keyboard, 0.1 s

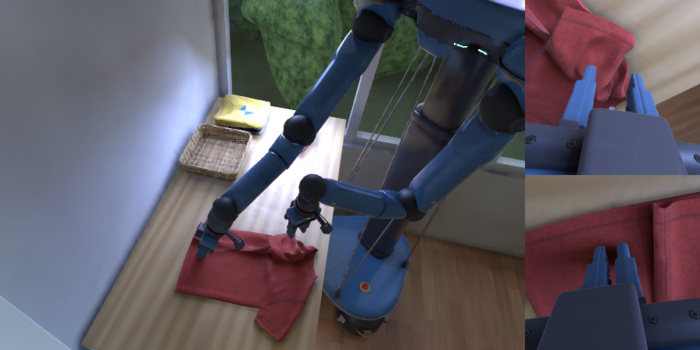R -163 1016 561, -37 92 -8, 21 17 96, 11. L 135 949 604, -9 100 3, 87 6 49, 36. Base. Camera 1036, 2 75 66, 100 -3 0

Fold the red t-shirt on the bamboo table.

L> d1 r2 w1 q3
